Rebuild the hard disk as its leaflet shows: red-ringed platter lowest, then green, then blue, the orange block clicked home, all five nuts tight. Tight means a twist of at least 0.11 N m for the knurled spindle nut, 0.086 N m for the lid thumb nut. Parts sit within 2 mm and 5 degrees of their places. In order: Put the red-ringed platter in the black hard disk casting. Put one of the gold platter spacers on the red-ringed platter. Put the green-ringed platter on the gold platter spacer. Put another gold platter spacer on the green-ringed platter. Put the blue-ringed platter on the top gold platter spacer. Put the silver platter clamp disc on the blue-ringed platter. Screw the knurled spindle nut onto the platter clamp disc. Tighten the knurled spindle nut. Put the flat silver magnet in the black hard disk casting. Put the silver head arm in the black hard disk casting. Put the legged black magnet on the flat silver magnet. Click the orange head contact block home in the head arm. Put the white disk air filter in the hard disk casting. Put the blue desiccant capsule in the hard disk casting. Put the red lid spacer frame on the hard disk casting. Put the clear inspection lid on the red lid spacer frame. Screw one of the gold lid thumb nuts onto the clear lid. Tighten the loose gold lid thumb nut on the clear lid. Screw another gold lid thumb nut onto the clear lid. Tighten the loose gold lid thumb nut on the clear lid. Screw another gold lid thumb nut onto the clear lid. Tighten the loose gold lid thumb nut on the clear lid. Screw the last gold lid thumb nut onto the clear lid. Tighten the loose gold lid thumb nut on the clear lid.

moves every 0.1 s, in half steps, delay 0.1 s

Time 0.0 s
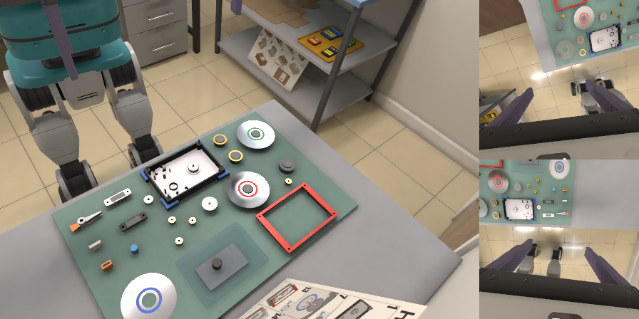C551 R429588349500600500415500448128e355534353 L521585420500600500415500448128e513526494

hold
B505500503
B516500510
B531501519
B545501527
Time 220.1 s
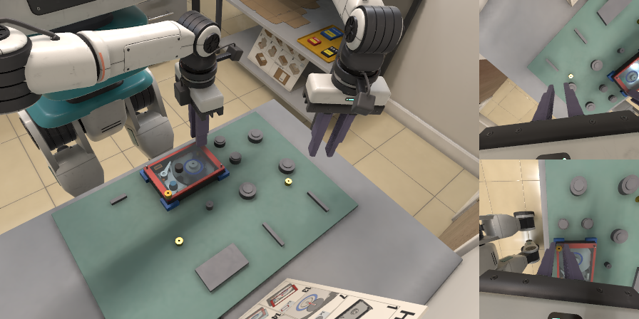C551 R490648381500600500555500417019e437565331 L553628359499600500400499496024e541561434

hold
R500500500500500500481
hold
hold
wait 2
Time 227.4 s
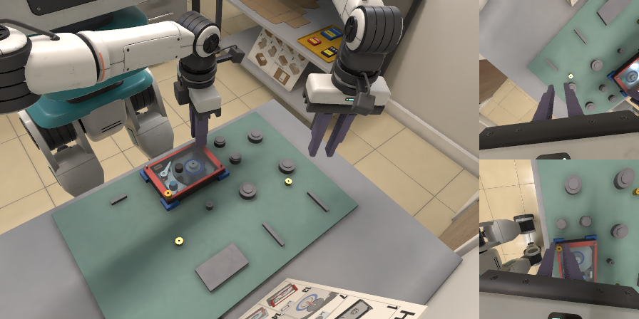C551 R490648381500600500549500413019e437565330 L553628359499600500400499496024e541561434

hold
R500500500500502500481
R500500500
R500500500500500500500
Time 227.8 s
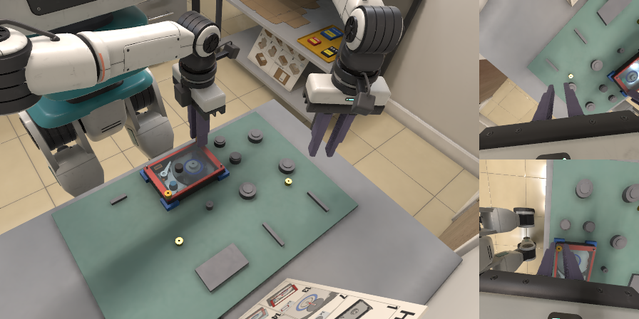C551 R490648381500600500556500417019e437565330 L553628359499600500400499496024e541561434

hold
hold
hold
hold
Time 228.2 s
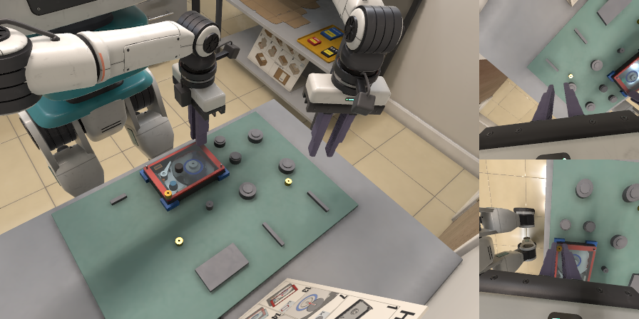C551 R490648381500600500557500418013e437565330 L553628359499600500400499496024e541561434

hold
R501500498500546500500e501490503
R501500498500592500500
R501500498500608500500
R501500498500610500500
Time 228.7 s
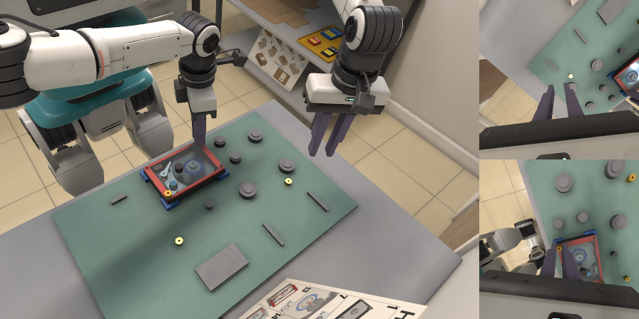C551 R490648381500600500516500401013e437564331 L553628359499600500400499496024e541561434

R500500500500610500500
R501500498500610500500
R501500498500610500500
R501500498500610500500e503486505
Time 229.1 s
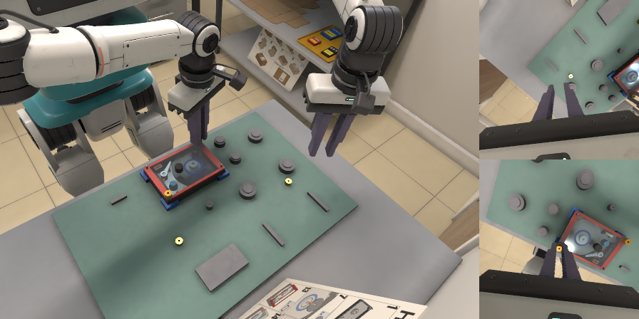C551 R490648381500600500437500422013e437563331 L553628359499600500400499496024e541561434

R501500498500610500500
R501500498500610500500
R501500498500610500500
R501500498500610500500
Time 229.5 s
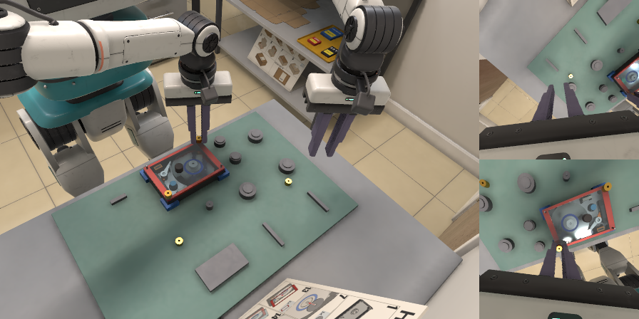C551 R490648381500600500400500494013e437560332 L553628359499600500400499496024e541561434

R501500498500610500500
R501500498500610500500e501484504
R501500498500610500500
R501500498500610500500
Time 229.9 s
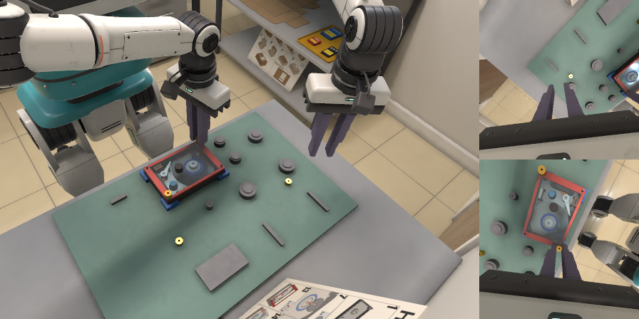C551 R490648381500600500429500570013e437558333 L553628359499600500400499496024e541561434

R501500498500610500500
R500500500500610500500
R500500500500610500500e503482510
R500500500500610500500
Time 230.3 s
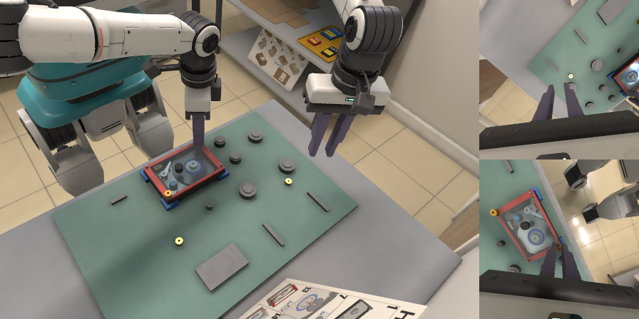C551 R490648381500600500504500600013e438555334 L553628359499600500400499496024e541561434

R501500498500610500500
R501500498500608500500
R500500500500608500500e502476513
R500500500500610500500
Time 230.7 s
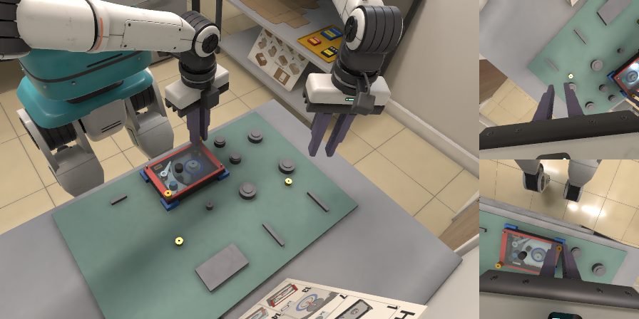C551 R490648381500600500583500556013e438550336 L553628359499600500400499496024e541561434

R500500500500610500500
R500500500500610500500
R500500500500610500500
R501500498500602500510
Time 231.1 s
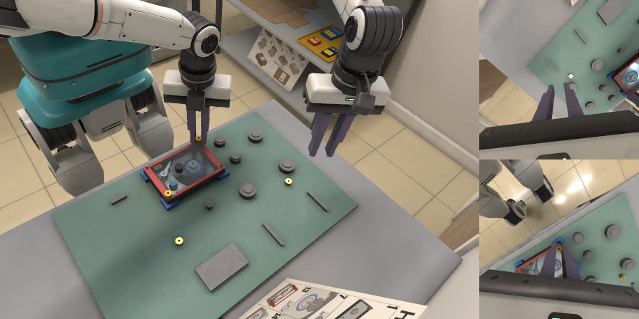C551 R490648381500600500597500476013e439545340 L553628359499600500400499496024e541561434

R501500498500564500506
hold
hold
hold
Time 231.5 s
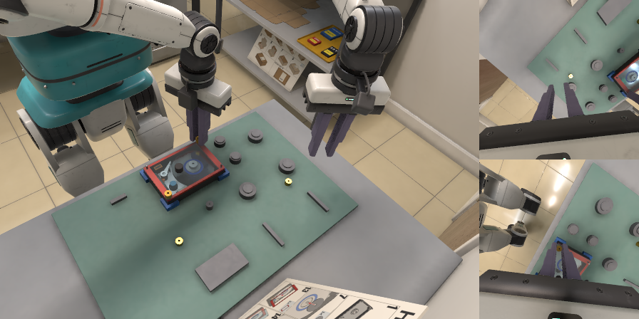C551 R490648381500600500586500449013e439543341 L553628359499600500400499496024e541561434

hold
R499500502500492500500
R499500502500454500500
R500500500500412500500
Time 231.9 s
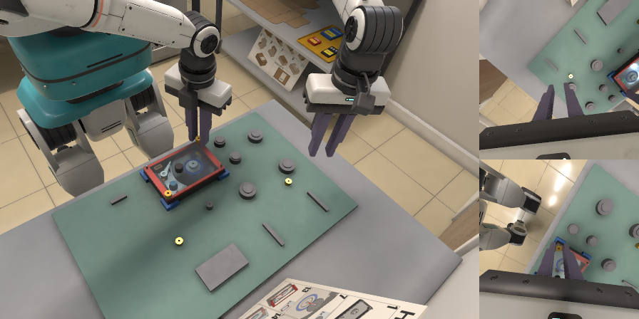C551 R490648381500600500590500456019e439543341 L553628359499600500400499496024e541561434

R500500500500394500500
R500500500500390500500
R500500500500390500500
R500500500500390500500
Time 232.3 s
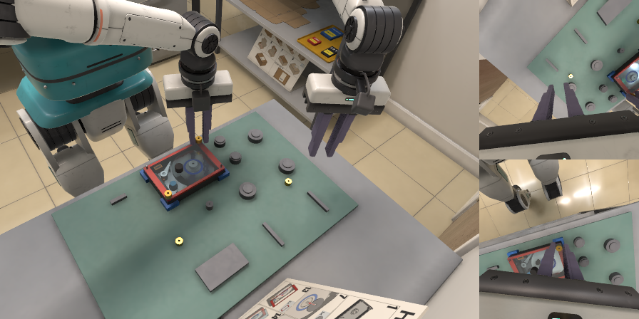C551 R490648381500600500594500533019e438548337 L553628359499600500400499496024e541561434

R500502500500390500500
R500500500500390500500
R500500500500392500500
R502500501501392498500e499510496
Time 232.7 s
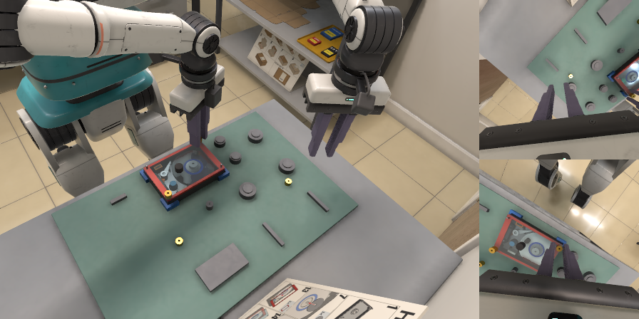C551 R490648381500600500539500592019e438553335 L553628359499600500400499496024e541561434

R500500500500390500500
R500500500500390500500
R500500500500390500500
R500500500500390500500
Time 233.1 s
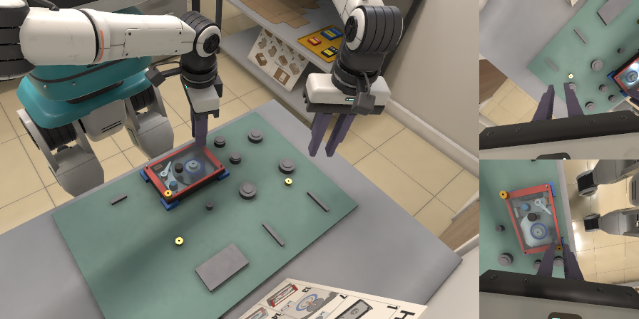C551 R490648381500600500458500591019e438556334 L553628359499600500400499496024e541561434

R500500500500390500500
R500500500500392500500
R500500500500392500500
R500500500500390500500
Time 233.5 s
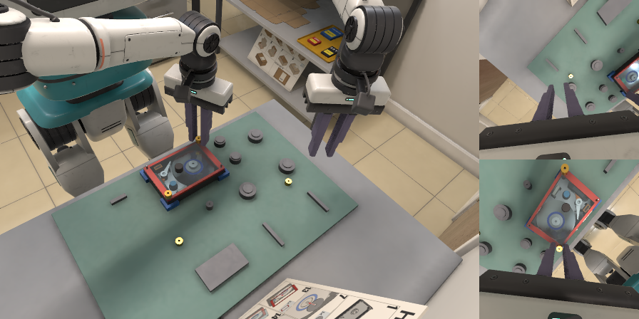C551 R490648381500600500402500520019e437560332 L553628359499600500400499496024e541561434

R500502500500390500500e499506497
R500502500500390500500
R500500500500390500500
R500500500500390500500
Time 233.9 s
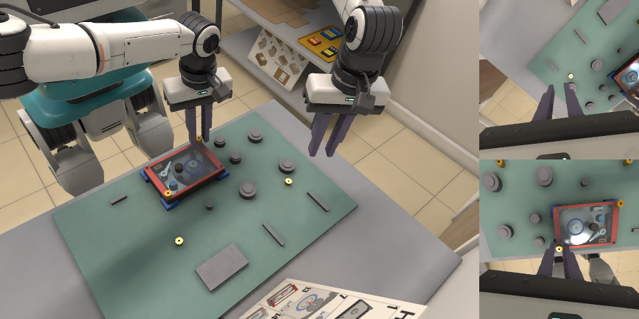C551 R490648381500600500414500449019e437561332 L553628359499600500400499496024e541561434

R500500500500390500500
R500500500500390500500
R500500500500390500500
R500500500500392500500
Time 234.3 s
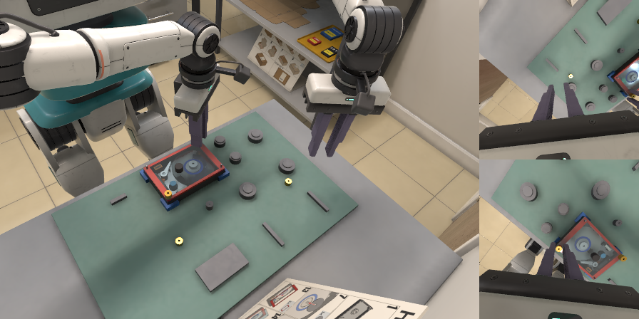C551 R490648381500600500480500402019e437564331 L553628359499600500400499496024e541561434

R500500500500392500500
R500500500498398499500e503500503
R500500500498436499500
R500500500500478500500
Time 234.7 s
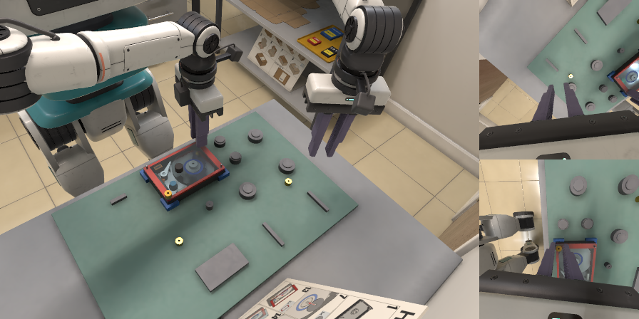C551 R490648381500600500553500415019e437565331 L553628359499600500400499496024e541561434

hold
R500500500500500500481
hold
hold
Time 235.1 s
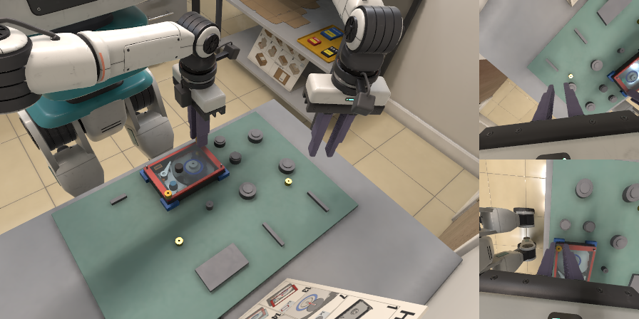C551 R490648381500600500557500418019e437565331 L553628359499600500400499496024e541561434

hold
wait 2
R501500498500546500500
R501500498500594500500
R501500498500610500500
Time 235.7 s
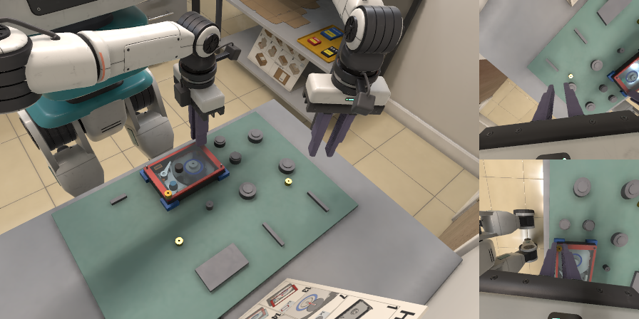C551 R490648381500600500545500411013e437565331 L553628359499600500400499496024e541561434

R500500500500610500500
R500500500500610500500e499484502
R501500498500610500500
R501500498500608500500
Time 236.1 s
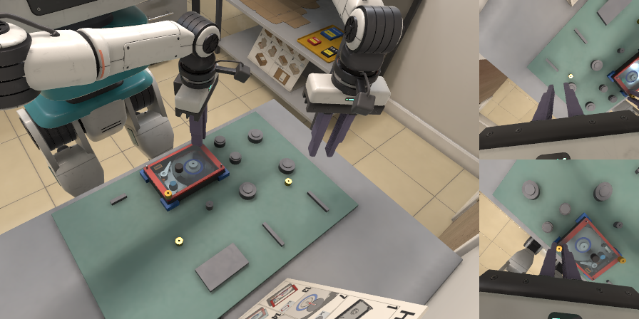C551 R490648381500600500464500407013e437563331 L553628359499600500400499496024e541561434

R501500498500608500500
R501500498500610500500
R501500498500610500500
R501500498500610500500
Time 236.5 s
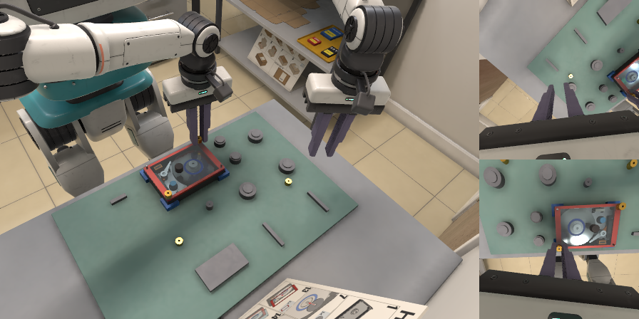C551 R490648381500600500407500464013e437561332 L553628359499600500400499496024e541561434

R501500498500610500500
R501500498500610500500
R501500498500610500500e504484508
R501500498500610500500
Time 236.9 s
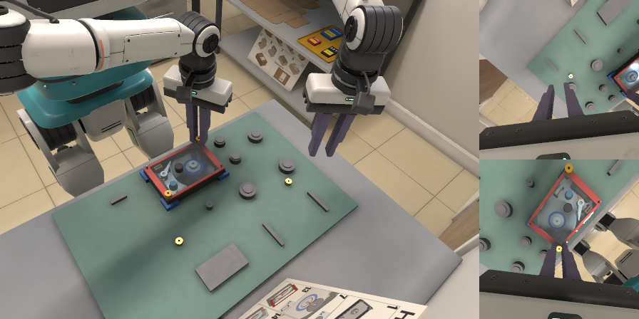C551 R490648381500600500410500545013e437559332 L553628359499600500400499496024e541561434

R501500498500610500500
R501500498500610500500
R500500500500610500500
R500500500500610500500
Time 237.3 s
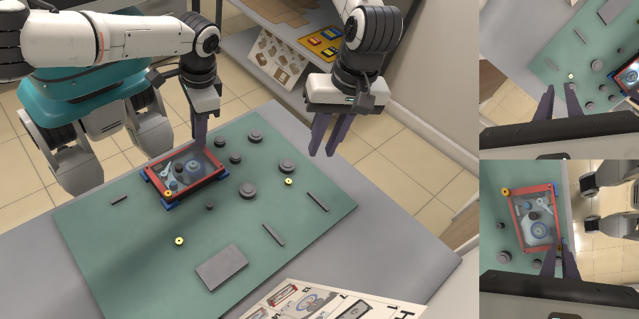C551 R490648381500600500473500596013e438556333 L553628359499600500400499496024e541561434

R500500500500610500500e501480509
R500500500500610500500
R500500500500610500500
R500500500500610500500
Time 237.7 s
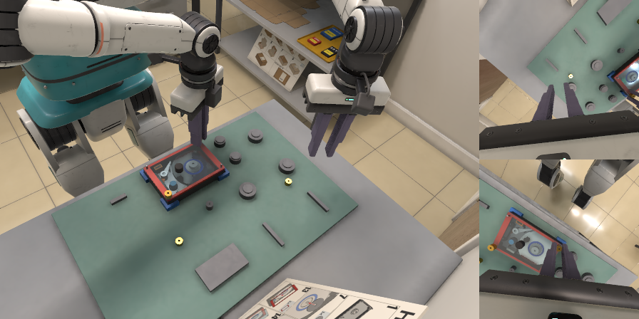C551 R490648381500600500553500585013e438553335 L553628359499600500400499496024e541561434

R500500500500608500500
R500500500500608500500
R500500500500610500500
R500500500500610500500
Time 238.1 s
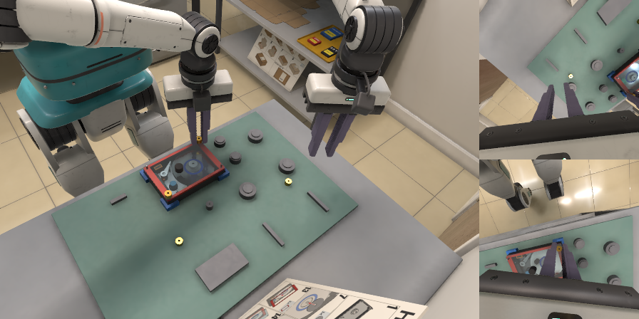C551 R490648381500600500598500518013e438549337 L553628359499600500400499496024e541561434

R500500500500602500510e504472520
R500500500500564500506
hold
hold
